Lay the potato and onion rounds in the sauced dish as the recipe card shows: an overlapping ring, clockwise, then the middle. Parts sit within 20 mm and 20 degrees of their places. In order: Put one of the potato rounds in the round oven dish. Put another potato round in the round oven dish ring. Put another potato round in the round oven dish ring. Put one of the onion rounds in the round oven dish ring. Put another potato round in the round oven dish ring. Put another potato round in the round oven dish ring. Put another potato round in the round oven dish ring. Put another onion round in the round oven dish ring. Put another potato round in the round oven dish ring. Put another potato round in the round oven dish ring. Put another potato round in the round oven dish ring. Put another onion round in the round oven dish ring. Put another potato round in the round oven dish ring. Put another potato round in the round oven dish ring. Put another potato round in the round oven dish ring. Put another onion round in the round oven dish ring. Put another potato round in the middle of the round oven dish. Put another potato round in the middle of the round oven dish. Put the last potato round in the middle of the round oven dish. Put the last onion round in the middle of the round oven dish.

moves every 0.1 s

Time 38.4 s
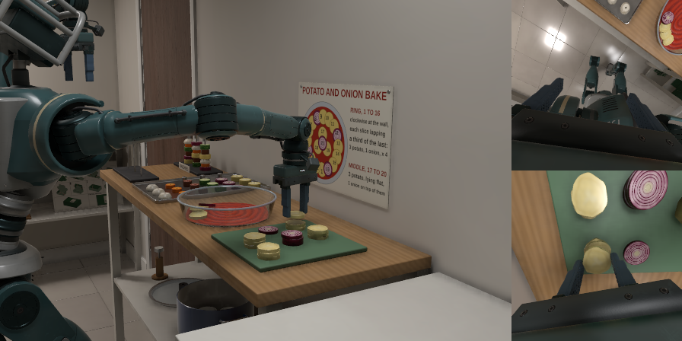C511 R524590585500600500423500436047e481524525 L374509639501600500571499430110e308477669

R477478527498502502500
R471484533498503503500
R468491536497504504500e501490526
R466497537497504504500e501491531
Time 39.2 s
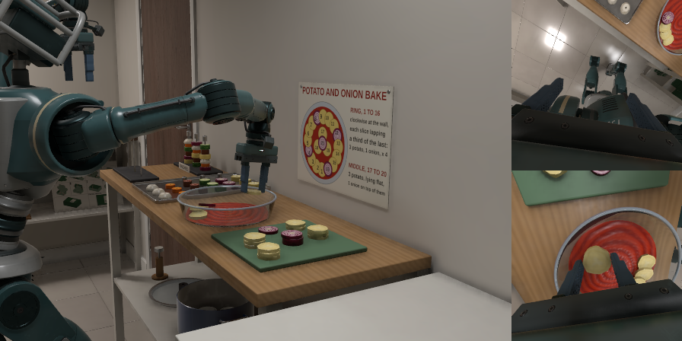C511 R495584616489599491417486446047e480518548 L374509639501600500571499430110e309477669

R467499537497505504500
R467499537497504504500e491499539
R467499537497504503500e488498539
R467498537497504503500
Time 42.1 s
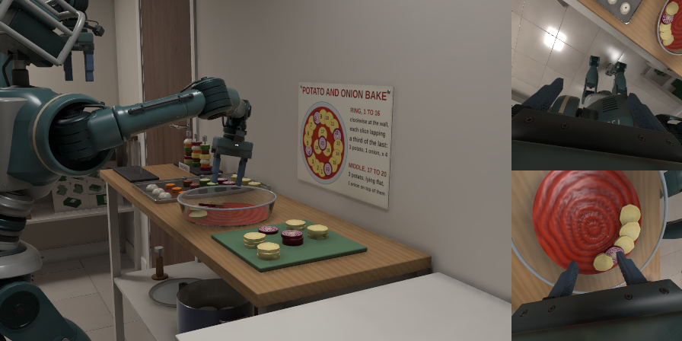C511 R479582633484598487411480458066e474517570 L374509639501600500571499430110e309478669

R536492462502504496500
R536496461502504496500
R535499461502504496500
R535501461502504496500
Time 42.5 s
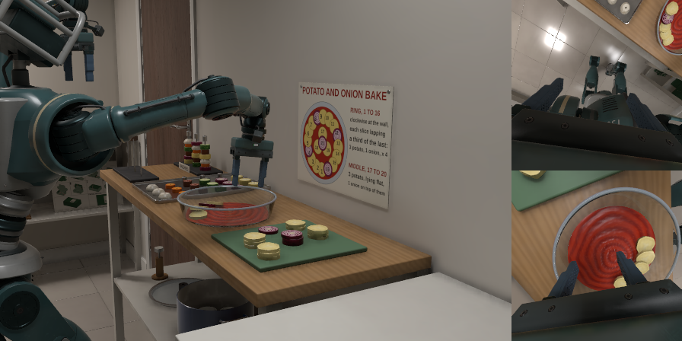C511 R493580619489599491408487463066e479516552 L374509639501600500571499430110e308478669

R535503461503504496500e504500464
R535506461503504495500
R535508461502504495500
R535510461502504496500
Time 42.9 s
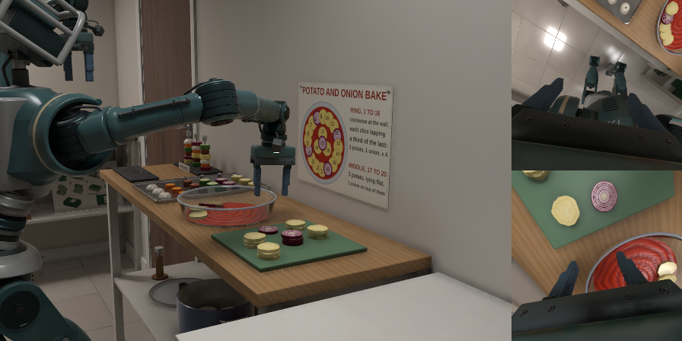C511 R511583599496600497405495469066e481517536 L374509639501600500571499430110e308477669

R534512462502504497500
R532514464502503497500
R525512472501502498500
R517509481
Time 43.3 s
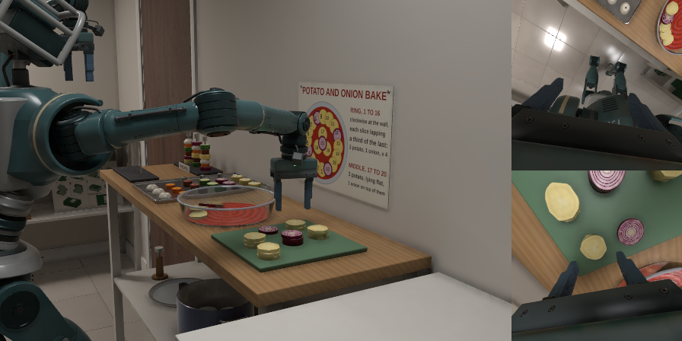C511 R524589585499600499404499473066e481522526 L374509639501600500571499430110e308477669

R508505491500500499500
R502501497
hold
hold
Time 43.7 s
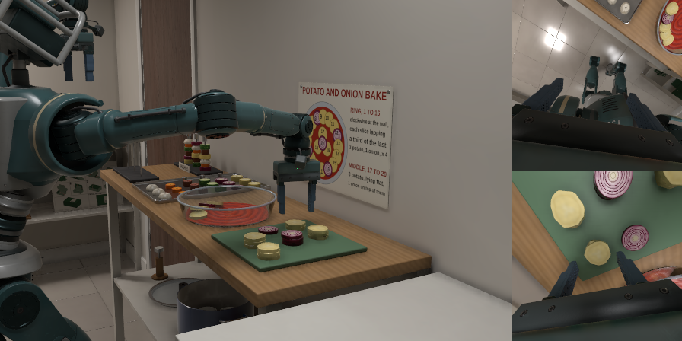C511 R525589584500600499404500473066e480523525 L374509639501600500571499430110e308477669

R499508500
R499515500e501503502
R499518500e501502503
R499515500501500500500
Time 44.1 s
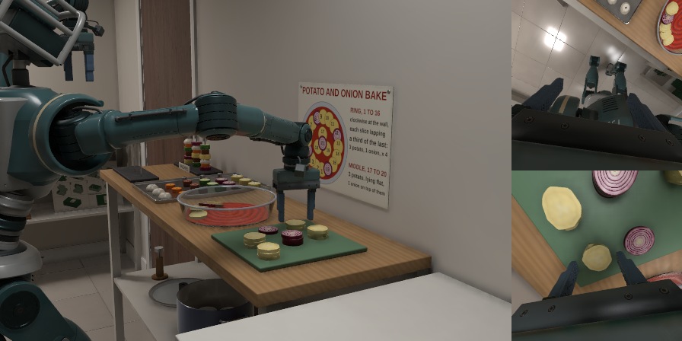C511 R525595584500600499404500473066e481524525 L374509639501600500571499430110e308477669

R499509500
hold
hold
R500500500500500500479
R500500500
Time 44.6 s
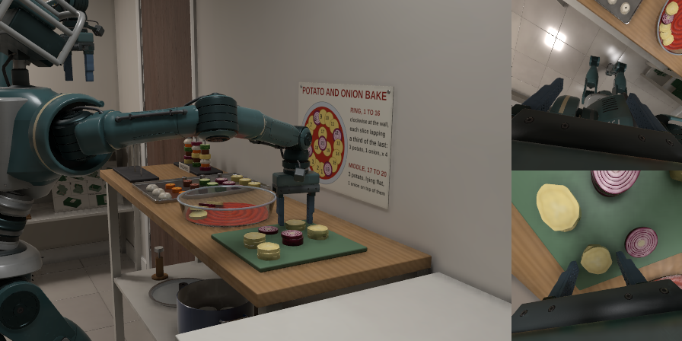C511 R525597584500600500404500473061e481525525 L374509639501600500571499430110e308477669

hold
hold
hold
hold
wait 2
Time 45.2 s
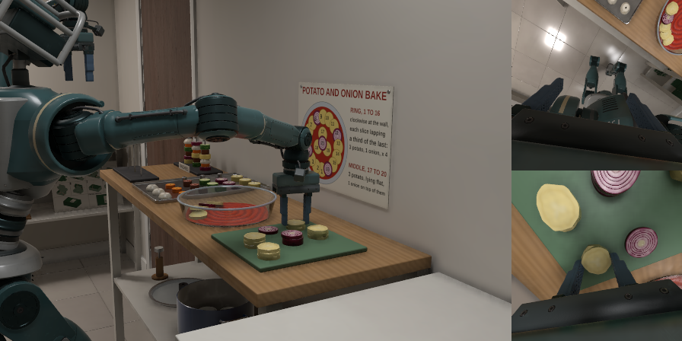C511 R525597584500600500404500473047e481525525 L374509639501600500571499430110e308477669

R499489501
R497479505
R488474518500501501500
R478476531499502503500
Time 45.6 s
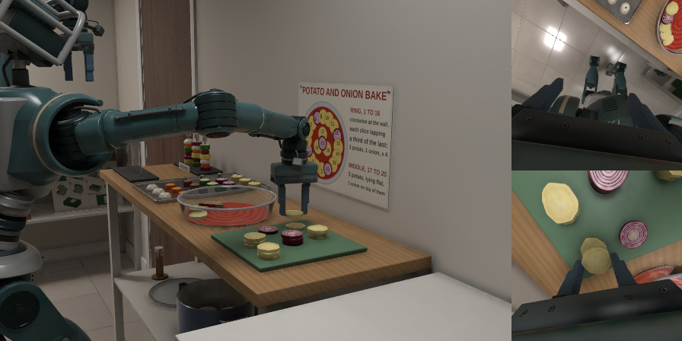C511 R522589587499600500404500473047e481522526 L374509639501600500571499430110e308477669

R471483540498503504500
R469490543498504505500
R468495543498505506500e500493535
R468497544498505506500e498494537
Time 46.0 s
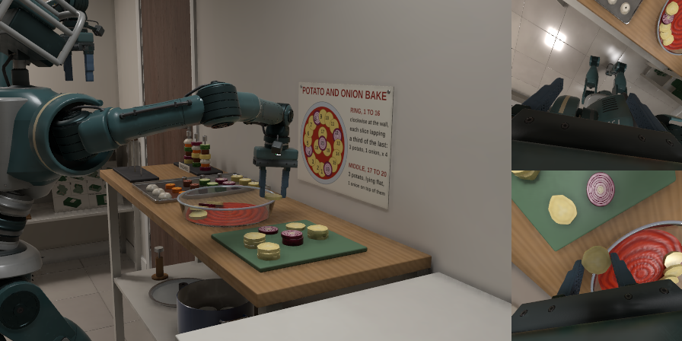C511 R509584605492600497403492479047e481518540 L374509639501600500571499430110e308477669

R468497544498504505500e497497539
R468498544498504505500e495500539
R468498544498504506500e492501540
R467498544498504506500
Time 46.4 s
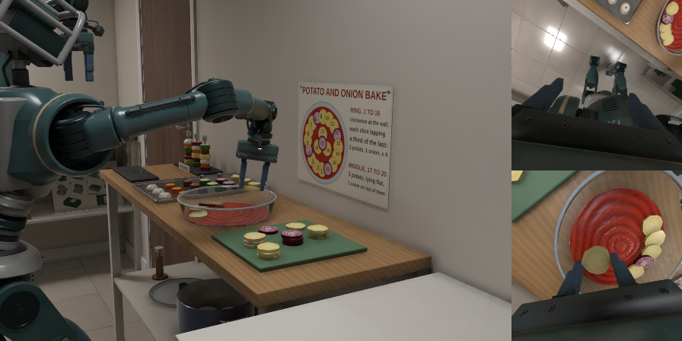C511 R494583625483598495403482486047e478518558 L374509639501600500571499430110e309477669

R468498544498504505500
R470499542499504504500
R476499533
R484500522500501501500
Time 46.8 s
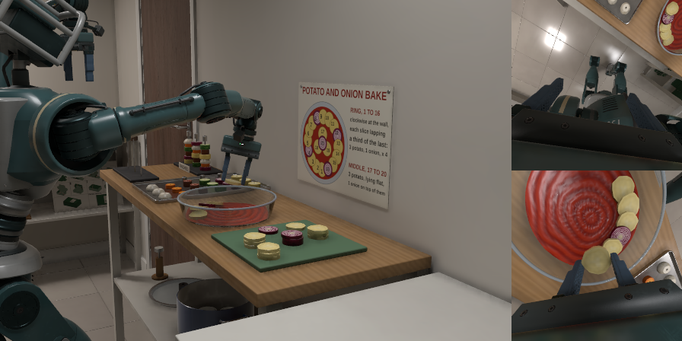C511 R481582642477597493403476491047e473520574 L374509639501600500571499430110e308477669

R492500511
hold
hold
R501500500
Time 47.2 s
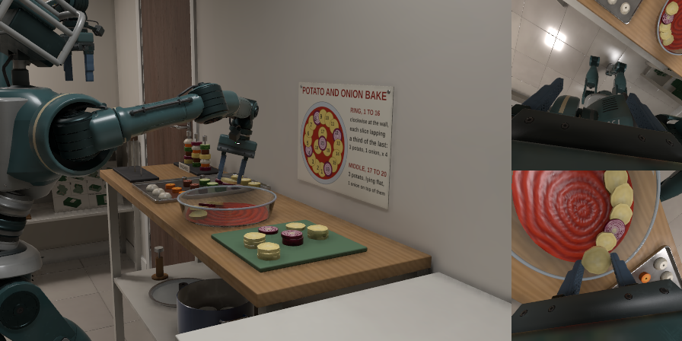C511 R478583645476597493403476492047e471521577 L374509639501600500571499430110e308477669

hold
R500501500
R499508499
R498517499
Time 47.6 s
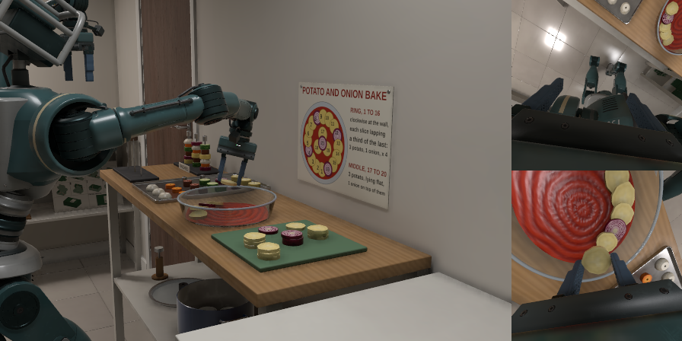C511 R478585645476597493403476492047e471521577 L374509639501600500571499430110e308477669

R497528499
R497533499
R497527498
R498516499500500500510
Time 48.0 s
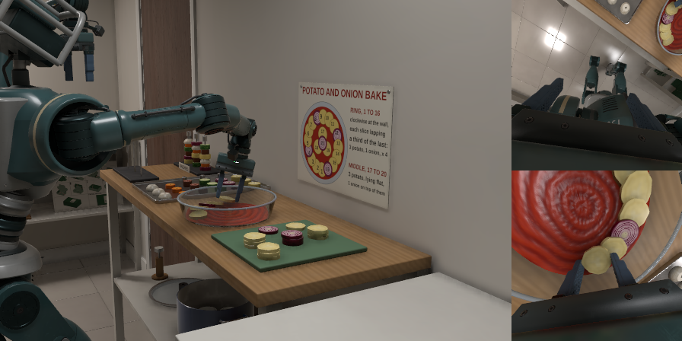C511 R477597644476597493403476492047e472527577 L374509639501600500571499430110e308478669

R499506500
hold
R500500500
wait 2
R501491500
